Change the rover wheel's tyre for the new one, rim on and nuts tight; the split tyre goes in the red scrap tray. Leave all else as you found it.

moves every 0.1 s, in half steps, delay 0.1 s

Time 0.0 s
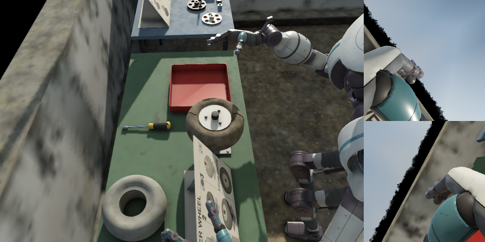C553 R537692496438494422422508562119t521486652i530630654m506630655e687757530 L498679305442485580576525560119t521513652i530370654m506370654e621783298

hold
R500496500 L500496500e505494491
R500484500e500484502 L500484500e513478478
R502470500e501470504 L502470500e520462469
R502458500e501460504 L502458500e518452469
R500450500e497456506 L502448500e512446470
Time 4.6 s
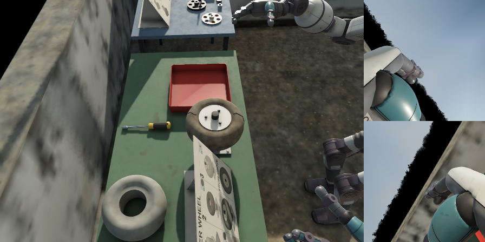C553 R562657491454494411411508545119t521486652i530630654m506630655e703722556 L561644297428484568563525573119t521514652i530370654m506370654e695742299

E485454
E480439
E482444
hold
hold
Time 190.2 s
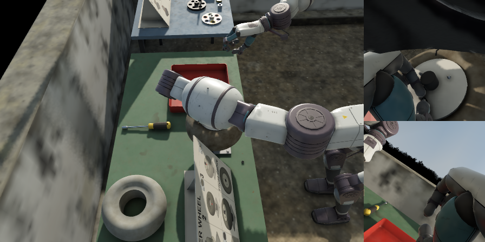C553 R543695492445582487420443481005t524540633i527577635m509554593e672637585 L514718420508599488420500440001t524457633i527426635m509446592e576652353

Lt500496500
L500500500500498500500t500501500i501505500
Lt500501500i500501500
Lt500497498i500503498m500500499
Lm500500497
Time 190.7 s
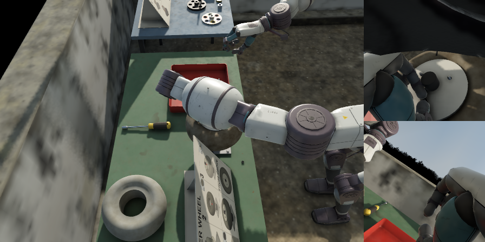C553 R543695492445582487420443481005t524540633i527577635m509554593e672638585 L514717420508599488421499439000t524456633i528431636m509446592e576652353

Lt500495498i500503498m500500496
L500500500500498500500m500500496
L500500500500492500500t501495498i501504498m500500496
L498502498500458500500m500500496
L496502496500418500500m500500496e517504390
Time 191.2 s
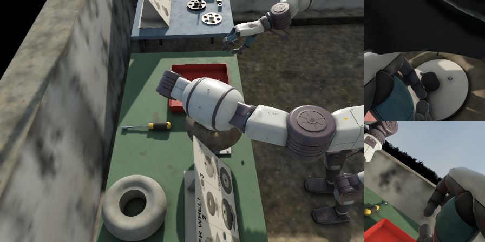C553 R543695492445582487420443481005t524540633i527577635m509554593e672638585 L514717420509599488425499434000t524456633i527431635m509446587e576652352

L496502492502398502500t501494498i501505498m500500496
L498500492502396502500t501493497m500500496e539494357
L500500492504402502500t501492497i501507497m500500496e541484371
L500500494504410502500m500499497e539464391
L502502494504420502500t501491496i501508496e532452417
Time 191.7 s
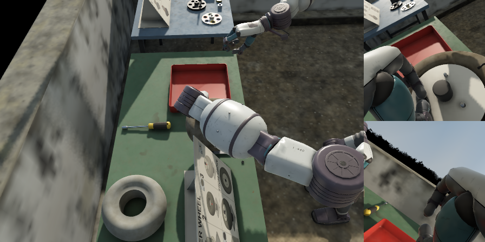C553 R543695491445582487420443481005t524540633i527577635m509554593e672637585 L513717420514599499506498400000t524455633i527430636m509446580e583650320

L502502496504432502500
L502502496504440502500t501490495i502509495e519446462
L502502496502442502500
L502502498500446502500
L504502498500450502500
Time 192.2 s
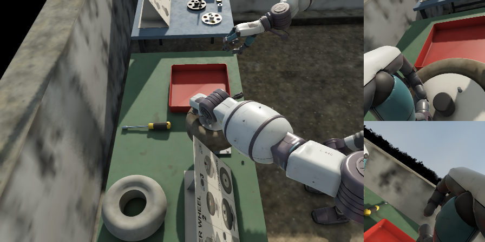C553 R543695491445582487420443481005t524540633i527577635m509554593e672637585 L514717419511599508563499422000t525455633i528431636m509445579e589634306

L504502498500450500500e506472494
L504502500500450500500e508514484
L504502500500462502500e504528488
L502502500500482502500
hold
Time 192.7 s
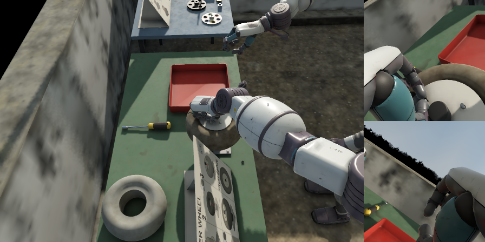C553 R543695491445582487420443481005t524540633i527577635m509554593e672637585 L514717418507599512588500453000t524455633i528430636m509445579e590630304

hold
hold
Lt501495498i501505498
L502502502500504500500t500501500i500501500
L500502504500522500500i500499500e498486506
L500502504500540500500
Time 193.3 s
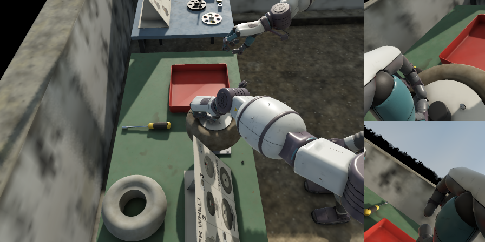C553 R543695492445582487420443481005t524540633i527577635m509554593e672638585 L514717418507599512588500452000t524455633i528430636m509445579e591631304

L498502504500548500500t500502500i500498500
L496502502500550500500t500502500
L496500502500554500500t500503500i500497500e496574502
L498500502502558498500i500498500
L500504502502560498500t500501500i499498500m500501505
